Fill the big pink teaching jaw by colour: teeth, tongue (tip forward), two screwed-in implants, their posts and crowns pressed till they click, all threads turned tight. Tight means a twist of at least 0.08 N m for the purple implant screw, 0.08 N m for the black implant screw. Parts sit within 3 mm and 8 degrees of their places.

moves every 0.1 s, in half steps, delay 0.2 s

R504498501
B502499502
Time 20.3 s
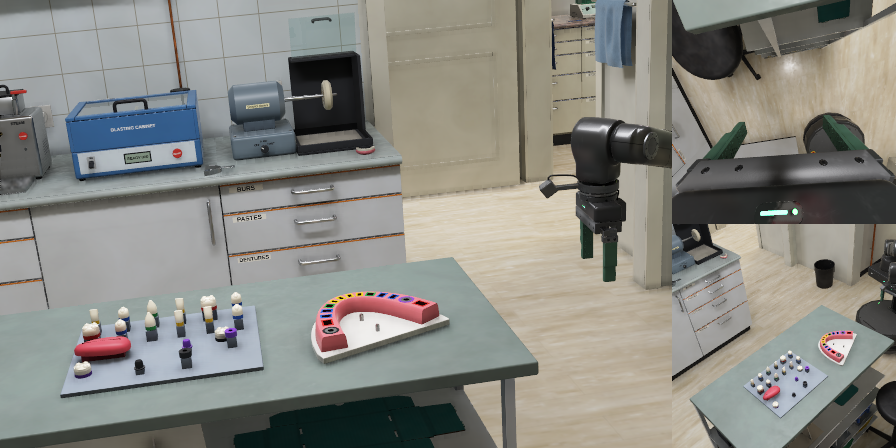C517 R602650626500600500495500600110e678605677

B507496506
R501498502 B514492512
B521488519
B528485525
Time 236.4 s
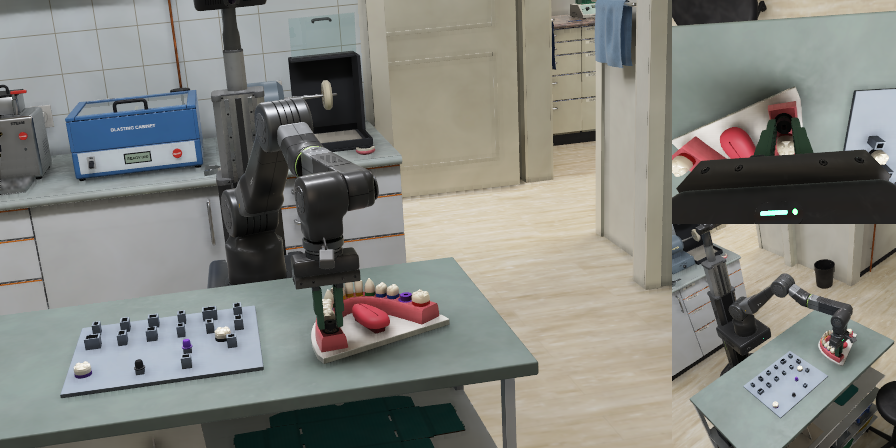C517 R481659607499600500400499502021e463586697

R498498501498510499500
R499498502500462500500
R499498502500424500500
R499498502500404500500
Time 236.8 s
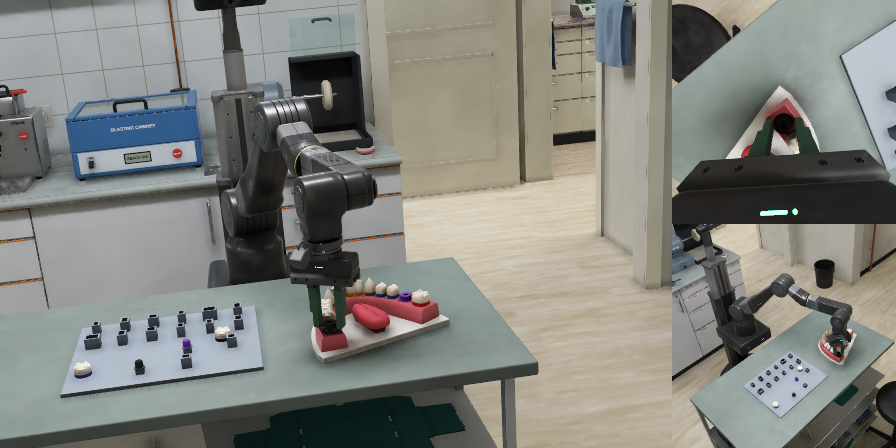C517 R481659607500600500404500528031e462586697

R499498502500396500500
R499498502500400500500
R499498502500412500500
R499498502500446500500
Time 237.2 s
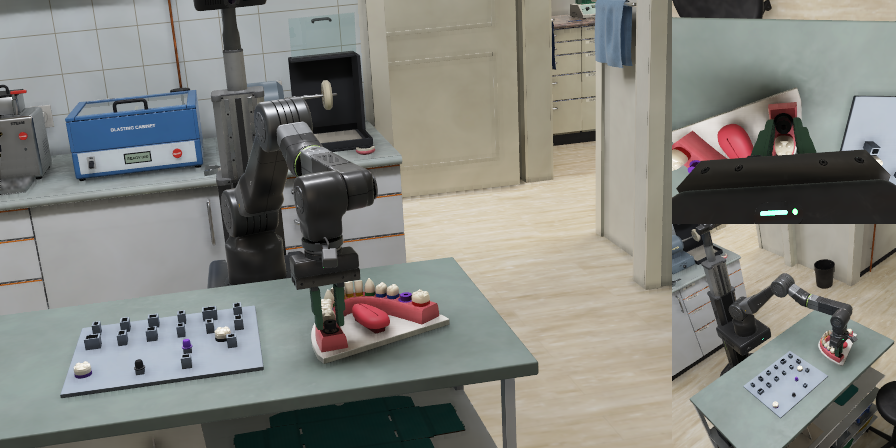C517 R481659607500600500410500457026e462586697

hold
hold
hold
R498498501500502500491
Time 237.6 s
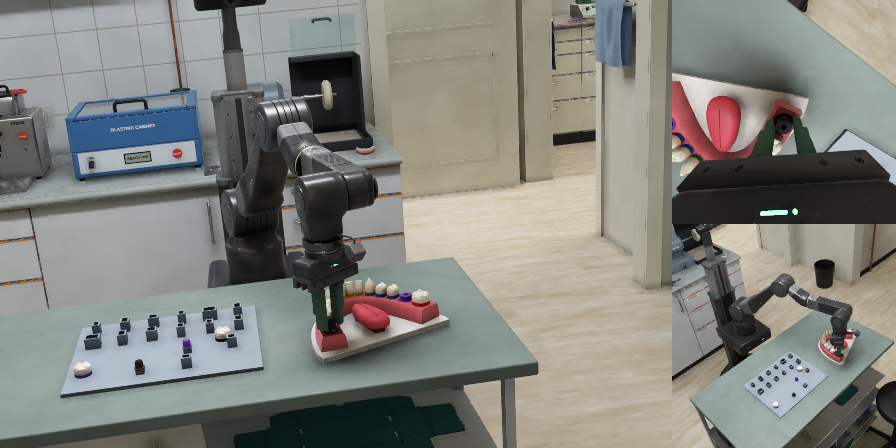C517 R481659607500600500428500430026e463586697

R498498501500508500500
R498498501500540500500
R499498502500574500500
R498498501498596499500
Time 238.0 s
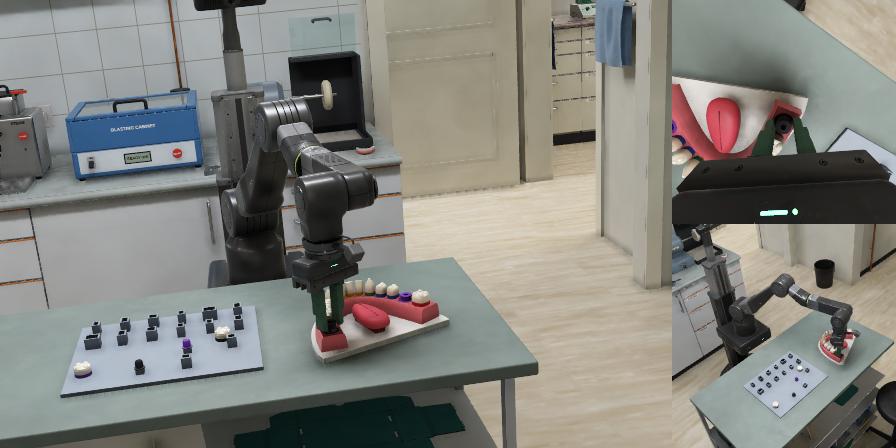C517 R481659607500600500419500441022e463586697

R498498501498604499500
R498498501500600500500
R498498501500588500510
R498498501500552500505
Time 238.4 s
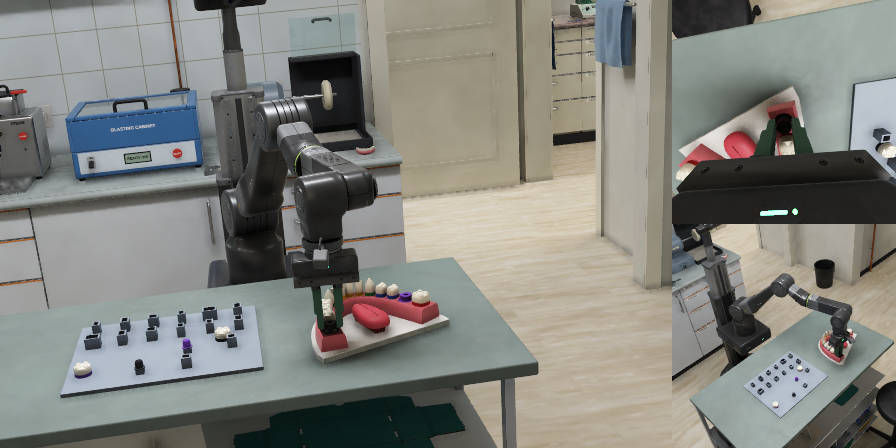C517 R481659607500600500401500511021e462586697

R498498501500510500500
R498498501500462500500
R499498502500424500500
R499498502500404500500
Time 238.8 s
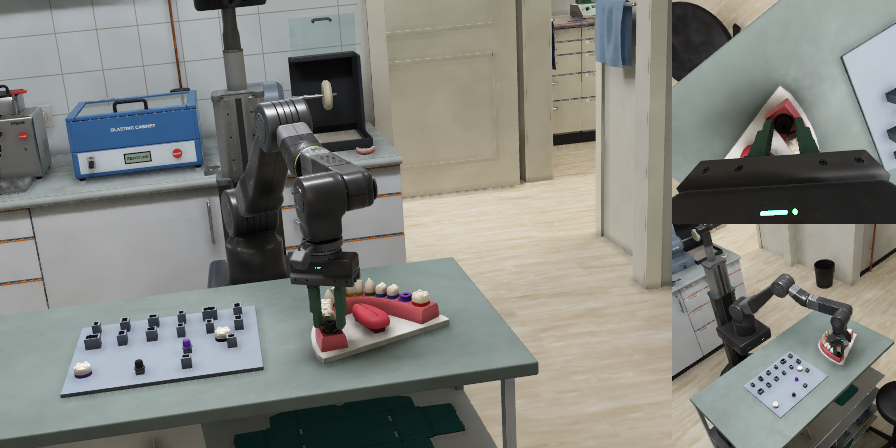C517 R481659607500600500402500521031e462586697

R499498502500396500500
R499498502500400500500
R499498504500412500491
R499498504500448500500
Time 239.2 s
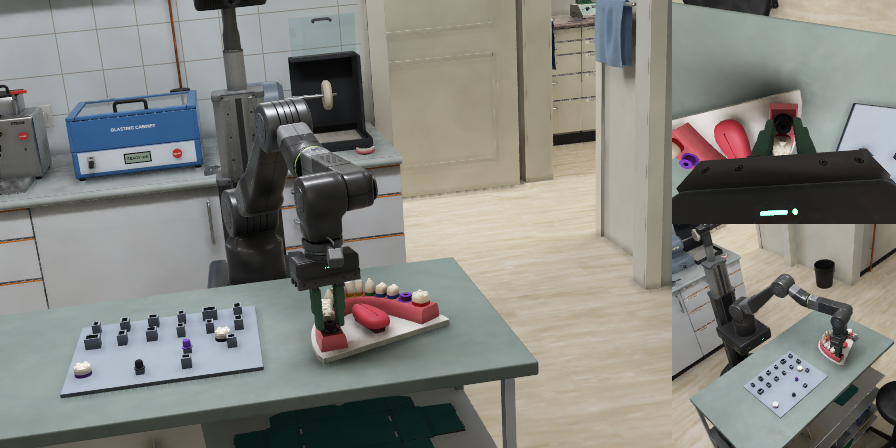C517 R481659607499600500414500449026e462586697

R497498503500490500500
R498498501500538500500
R498498501500576500500
R497498503500598500500
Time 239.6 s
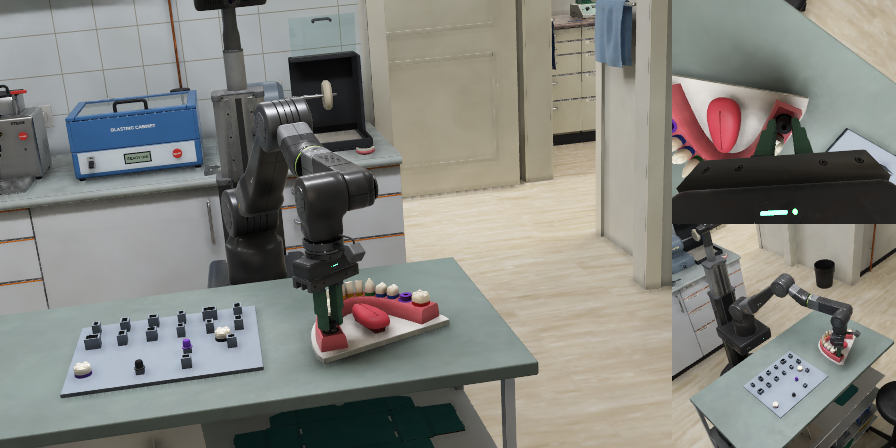C517 R481659607500600500420500440021e463586697

R497500503500604500500
R497498503500600500500
R497498503500588500510
R497498503500552500505
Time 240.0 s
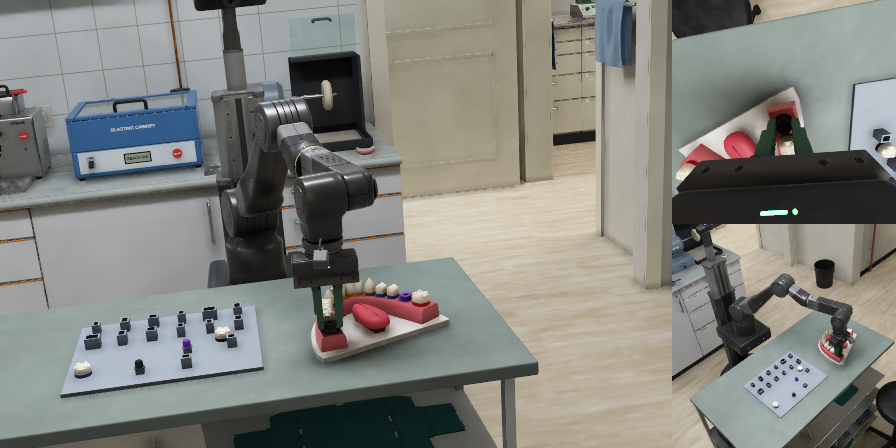C517 R481659607500600500401500511021e462586697

R497498503500510500500
R499498502500462500500
R500500500500424500500
R499500502500404500500
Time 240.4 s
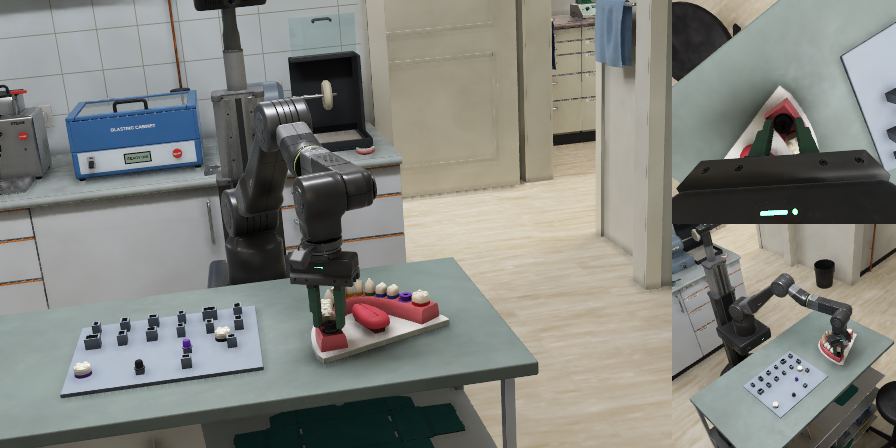C517 R481659607500600500402500521026e462586697

R499498502500396500500
R499496502500400500500
R499498502500412500491
R499498502498448499500
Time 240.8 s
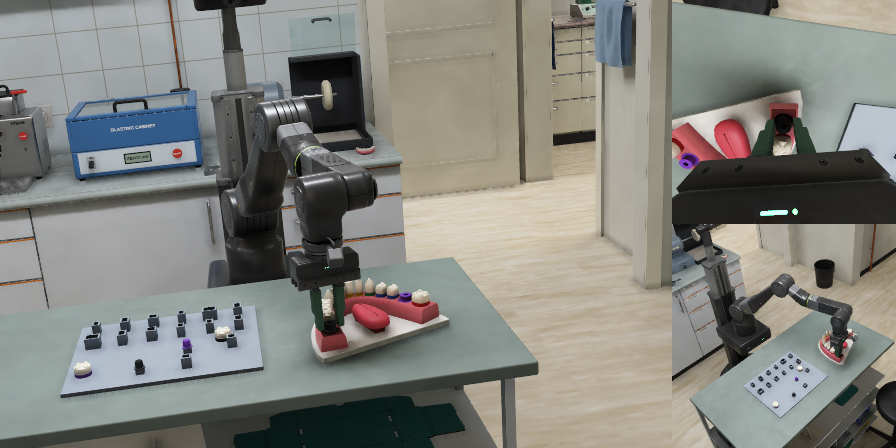C517 R481659607500600500414500449026e462586697

R498498501498490499500
R498498501500538500500
R498498501500576500500
R498500501500596500500
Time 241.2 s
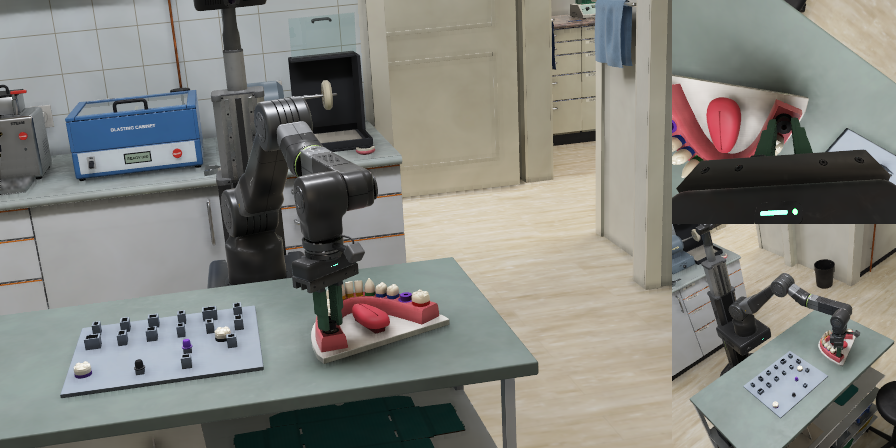C517 R481659607500600500420500440020e462586697

R498500501500604500500
R498498501500600500500
R498498501500588500510
R498498501500552500506
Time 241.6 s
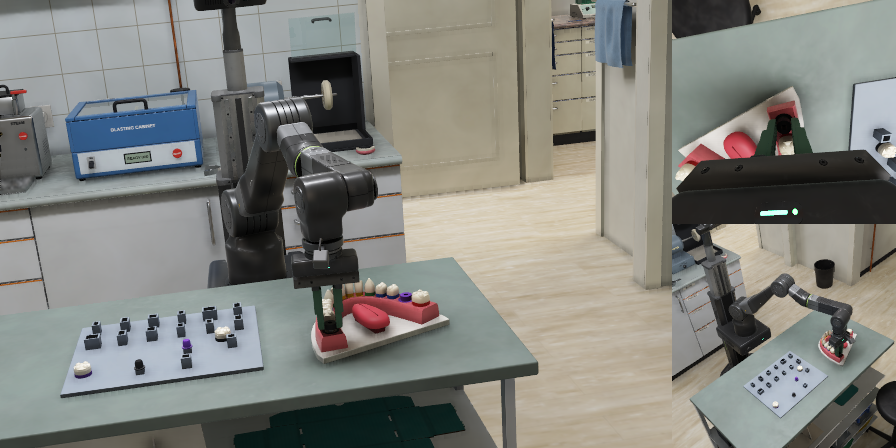C517 R481659607500600500401500511020e462586697

R498498501500510500500
R499498502500462500500
R499498502500424500500
R499498502500404500500
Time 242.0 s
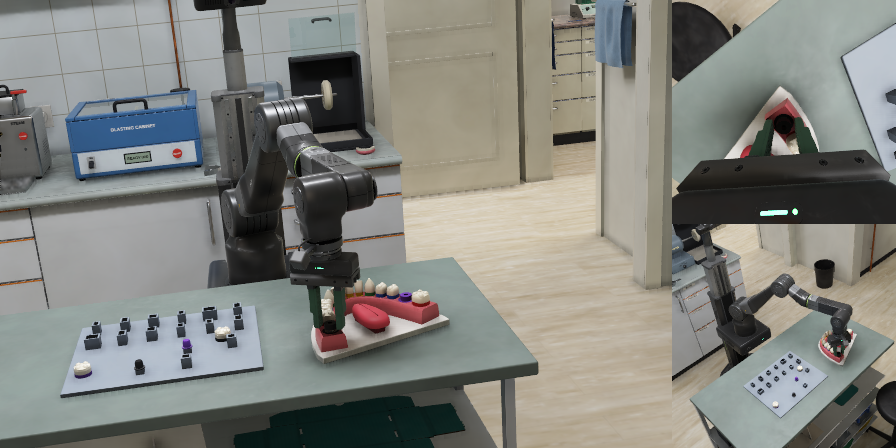C517 R481659607500600500402500521026e462586697

R499498502500396500500
R499498504500400500500
R499498504500412500500
R499498502500448500500
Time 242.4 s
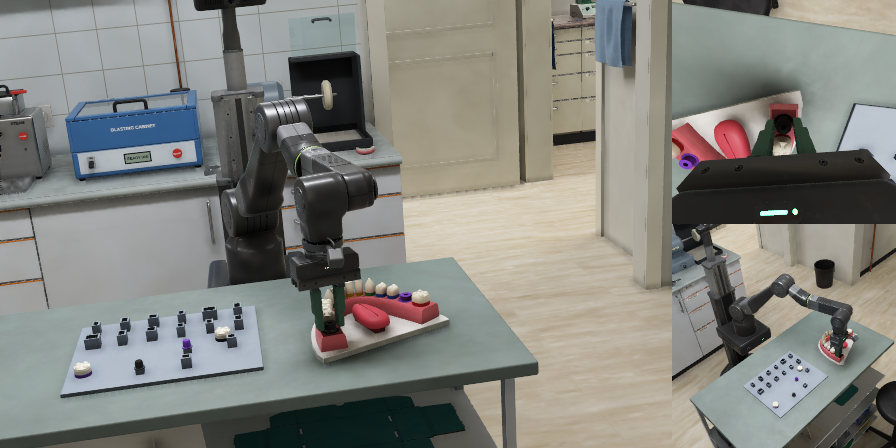C517 R481659607500600500414500449026e462586697

R499500502500482500500
hold
hold
R498498501498502499491
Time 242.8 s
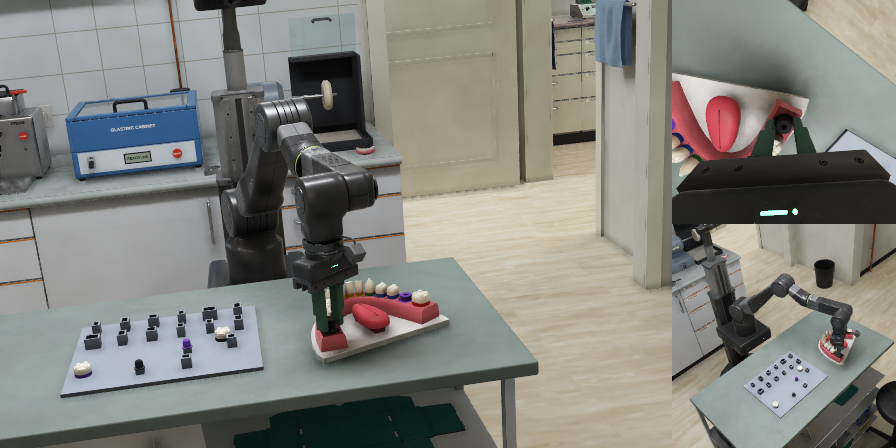C517 R481660607499600500428500430026e463586697

R498498501500510500500
R499498502500540500500
R499500502500574500500
R498498501500596500500
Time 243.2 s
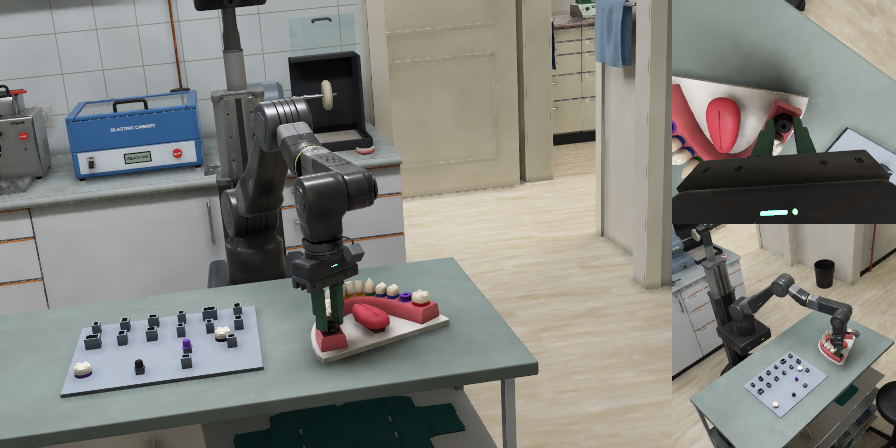C517 R481660607499600500419499441025e463586697

R498498501500604500500
R498498501498600499500
R498496501498588499505
R498496501500552500500
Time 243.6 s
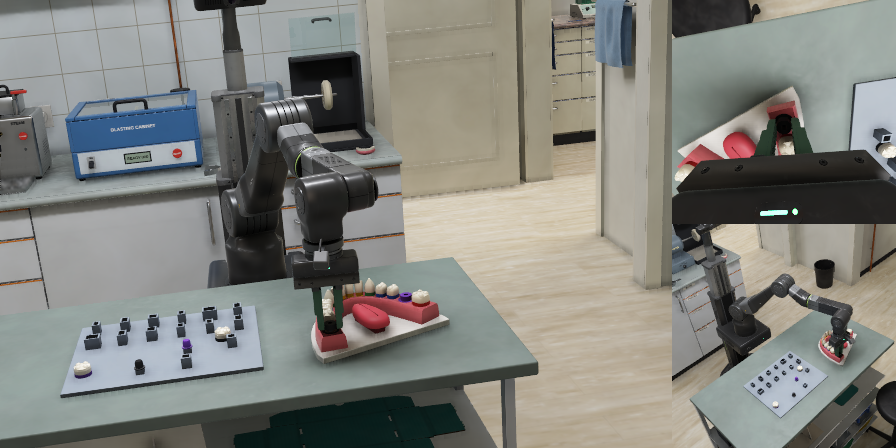C517 R481660607500600500401500511021e463586697

R498496501500510500500
R499498502500462500500
R499498502500424500500
R499500502500404500500
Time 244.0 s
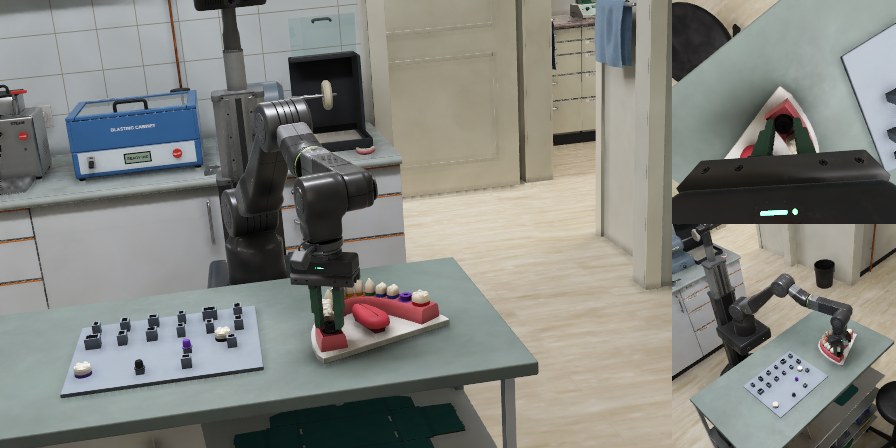C517 R481659607499600500402499521026e462586697

R499498502500396500500
R499498502500400500500
R499498502500412500491
R499498504500448500500
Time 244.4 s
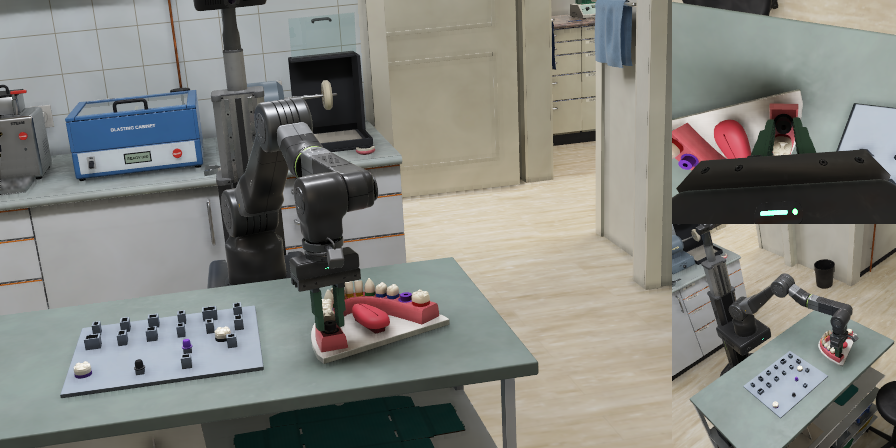C517 R481660607499600500414499449026e463586697

R499498504500490500500
R498498501500538500500
R498498501500576500500
R498498501500596500500
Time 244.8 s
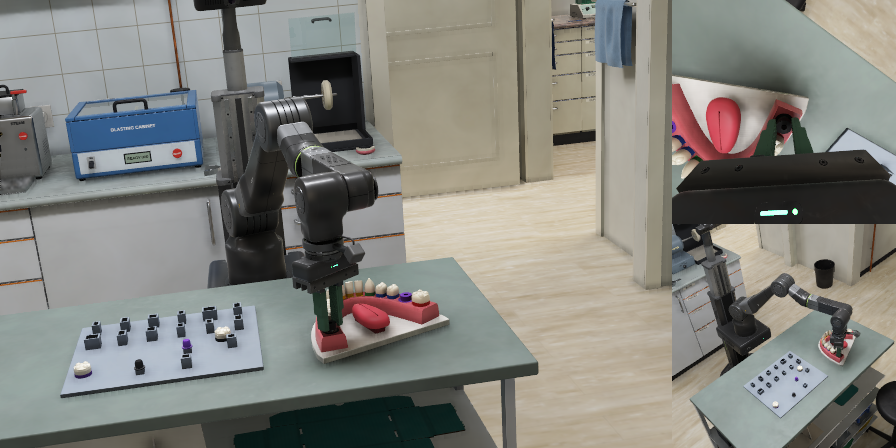C517 R481660607499600500420500440021e463586697

R498498501500604500500
R498498501500600500500
R498498501500588500510
R498498501498552499505
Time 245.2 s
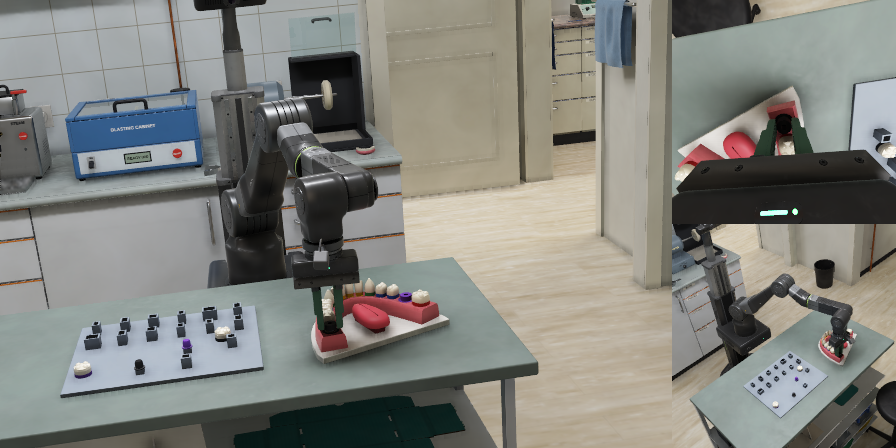C517 R481660607500600500401500511021e463587697

R498498501498510499500
R499498502500462500500
R499500502500426500500
R499498502500404500500
